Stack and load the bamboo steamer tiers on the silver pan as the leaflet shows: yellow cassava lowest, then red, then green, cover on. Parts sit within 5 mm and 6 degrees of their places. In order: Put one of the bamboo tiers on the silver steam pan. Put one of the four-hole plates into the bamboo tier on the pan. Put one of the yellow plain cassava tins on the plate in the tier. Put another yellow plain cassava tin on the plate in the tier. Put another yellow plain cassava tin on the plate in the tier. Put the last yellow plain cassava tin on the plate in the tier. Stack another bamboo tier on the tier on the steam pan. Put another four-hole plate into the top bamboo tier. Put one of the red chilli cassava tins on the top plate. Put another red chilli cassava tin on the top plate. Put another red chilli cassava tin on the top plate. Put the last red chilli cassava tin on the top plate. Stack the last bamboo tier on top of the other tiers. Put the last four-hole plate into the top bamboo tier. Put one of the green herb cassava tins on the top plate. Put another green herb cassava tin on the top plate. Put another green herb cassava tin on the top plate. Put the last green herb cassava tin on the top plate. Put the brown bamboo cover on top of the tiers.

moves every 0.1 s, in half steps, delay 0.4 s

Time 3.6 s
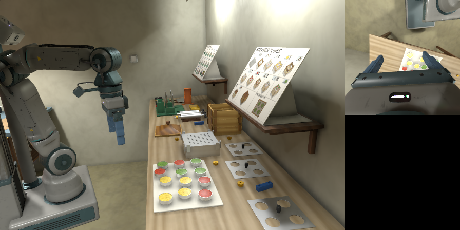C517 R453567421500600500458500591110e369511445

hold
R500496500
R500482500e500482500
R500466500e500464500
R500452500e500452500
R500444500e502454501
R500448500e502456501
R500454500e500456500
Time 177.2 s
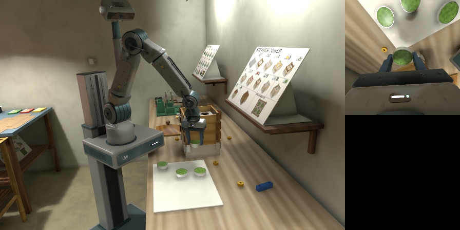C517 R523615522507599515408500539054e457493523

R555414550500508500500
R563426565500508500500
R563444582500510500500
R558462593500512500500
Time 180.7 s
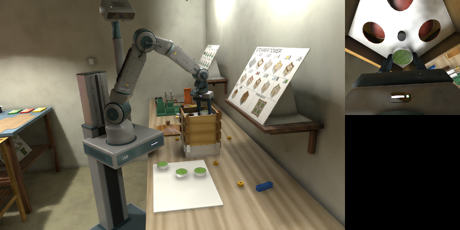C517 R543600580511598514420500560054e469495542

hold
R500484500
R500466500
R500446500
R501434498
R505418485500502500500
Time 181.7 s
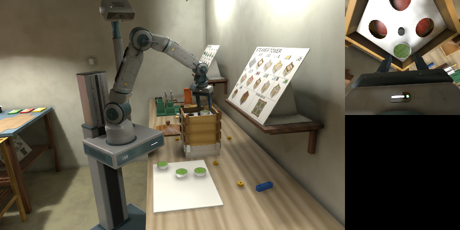C517 R543589580511598514420500560061e462492542

R515496387500518500500
R506516388500518500500
R499528388500518500500
R490538391500518500500
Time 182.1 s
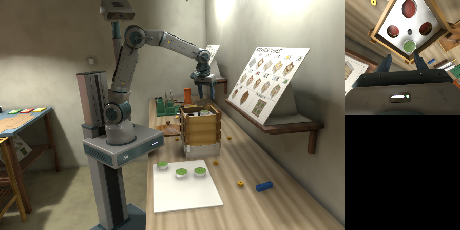C517 R546575565512598513425500566061e457490539

R484544396500518500500
R476552401498516499500
R470558408498516499500
R466564413500514500500
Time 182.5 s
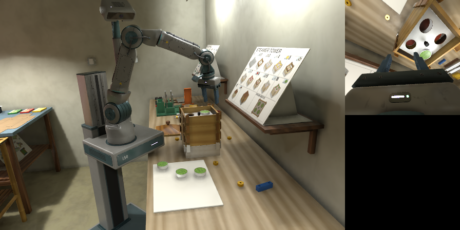C517 R547578543513598512434500575061e457490534

R462568418500514500500
R460574423500514500500
R460580430498514499500
R460584436498512499500
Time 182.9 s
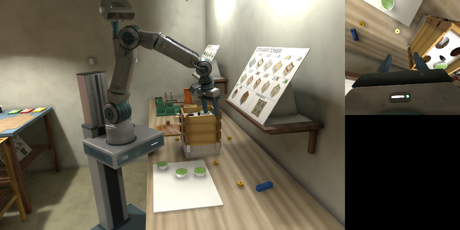C517 R542589523514598510443500582061e456491529

R460590444500510500500
R463596452500508500500
R469600460500508500500
R477594473
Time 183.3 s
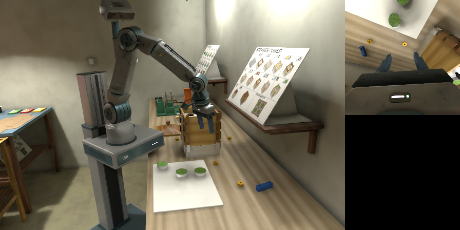C517 R533605508516598508451500587061e458494522

R485584482
R492564493498502499500
R497542497
R500518500
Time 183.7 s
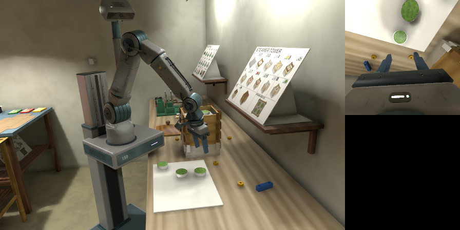C517 R526625499516598508456500590061e465500511

hold
R500500500
hold
hold
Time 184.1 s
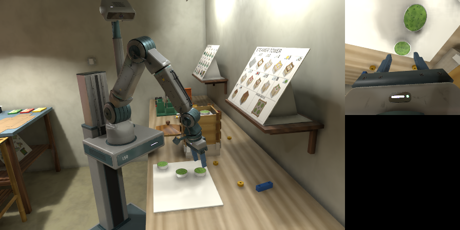C517 R525636497516598507457500590061e469505507

R500510500501500503515
R500524500
R502538501
R502544501
R500538500
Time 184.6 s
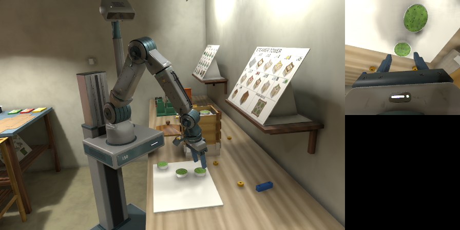C517 R525637497516598507457500590066e470505507

R498526499
R500512500
hold
R500500500
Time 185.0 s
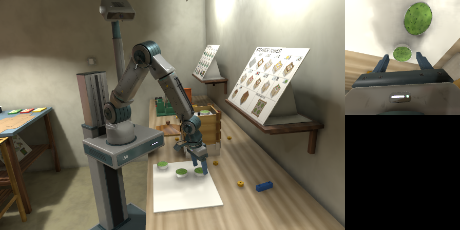C517 R525645498515599508457499590076e475510504

hold
hold
hold
R500500500500500500460
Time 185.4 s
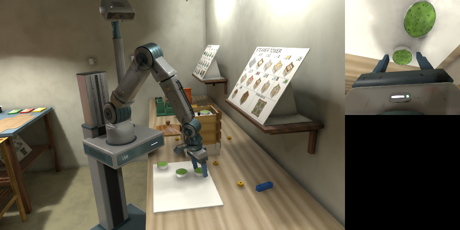C517 R525647498515599508457500590076e476511503

R500500500500500500460
R500500500500500500460
R500500500500500500490
R500492500500500500490
R500478500500500500490
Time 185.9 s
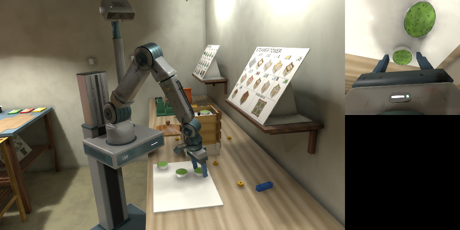C517 R525647497515599508457500590055e476511503

R502454501e479472525
R505428504500502500500
R513406511500506500500
R522394518500510500500
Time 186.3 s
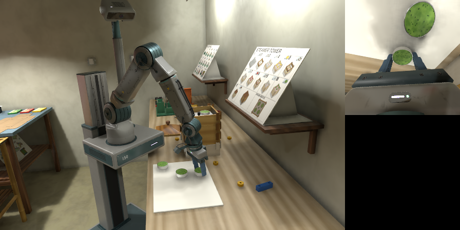C517 R525645497515599508457500590054e475510504

R532392525500516500500
R540396532500520500500
R546400540500526500500
R547406547502530501500
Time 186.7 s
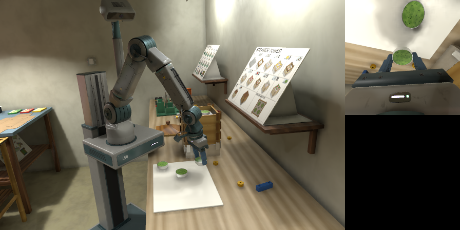C517 R527628499516599507461500592054e467500513

R547412554502534501500
R547418560500536500500
R543424567500538500500
R537430571500540500500
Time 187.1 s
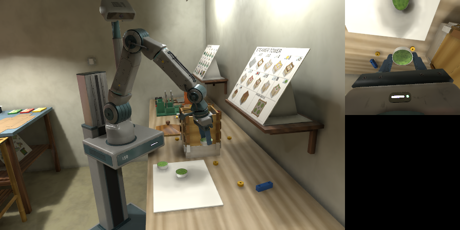C517 R536607507517599504478500597054e461494526

R528440573500540500500
R521448575500540500500
R515454577502540501500
R508462578502540501500
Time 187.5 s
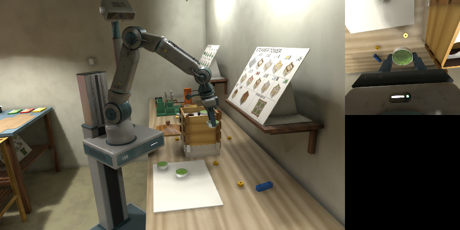C517 R545591520517599499504500600054e459491535

R500470582500540500500
R491478585500540500500
R484494585500540500500
R478514585502540501500
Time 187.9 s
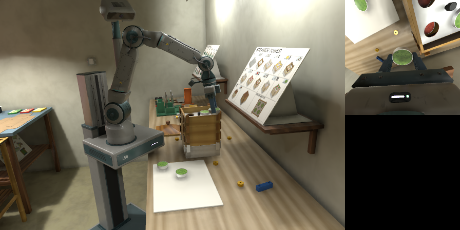C517 R549582535516599495532500595054e458490542

R479538569502530501500
R487558538502516501500
R496562511500506500500
R499548502
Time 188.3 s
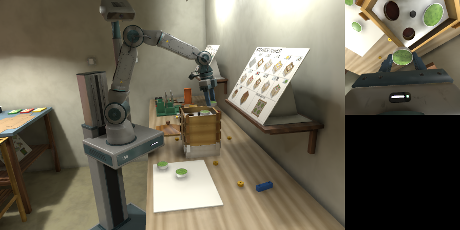C517 R546580553514599490557500582054e457489548

R499526502
R498510499500500500500
hold
hold
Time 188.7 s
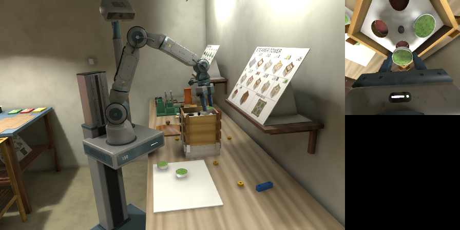C517 R545591558513599489563500577054e461491550

hold
hold
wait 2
R500510500
R502524501500502500500
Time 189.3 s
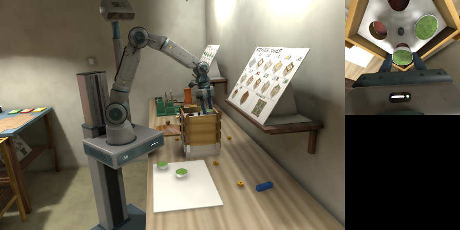C517 R545592558513599489563500577054e461491550

R502532501
R500532500
R498526499
R498518499
R500510500
hold
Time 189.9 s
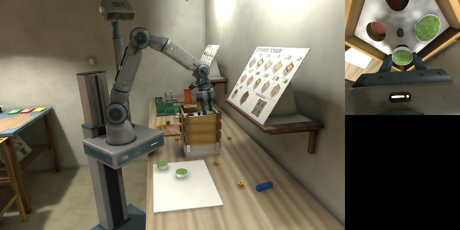C517 R545597558513599489564500577054e464492550

hold
R500500500500500500510
R500500500500500500507
hold
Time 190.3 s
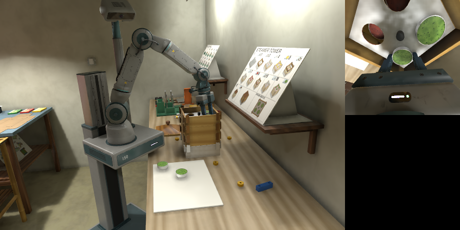C517 R545600558513599489564500577054e465493551

hold
hold
hold
hold
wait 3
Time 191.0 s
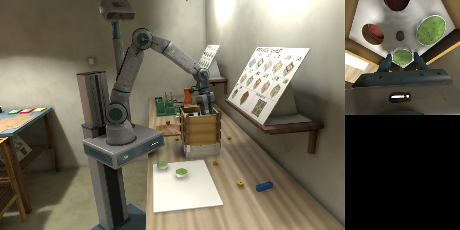C517 R545600558513599489564500577061e465493551

R500484500
R500464500
R500442500
R499428496
R508416477500506500500
R518412453499512497500
R525430424499520497500
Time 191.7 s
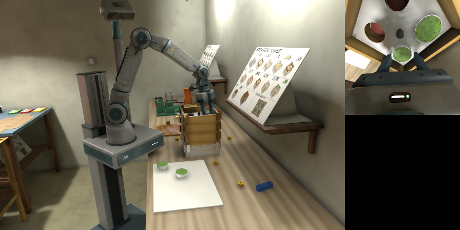C517 R545594558513599489564500577061e462492550

R528452402497526497500
R525478388496532499500
R518494384495536496500
R504510386495538496500
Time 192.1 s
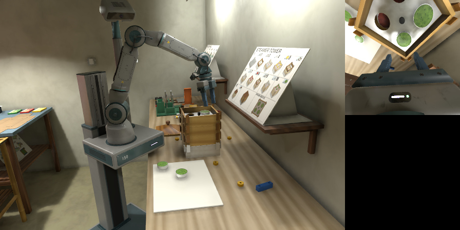C517 R548578550514598488570499572061e457490548

R490522391493540496500
R472536400492540497500
R458544410492540497500
R442554422492538497500
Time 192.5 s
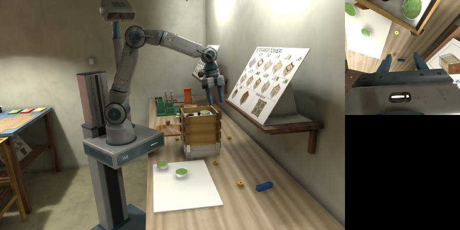C517 R551575526512598482585499553061e460491544

R430560432492538497500
R421566446494536498500
R415570459494534500500
R413576469496530501500
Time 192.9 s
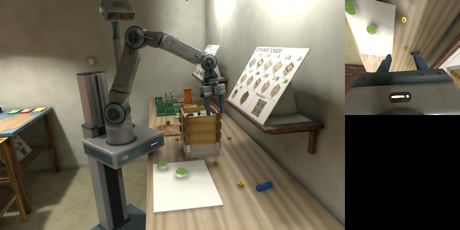C517 R543584508507596474596500527061e461491542

R415578478496528501500
R417582483496524501500
R420586488496522501500
R429594493496518501500
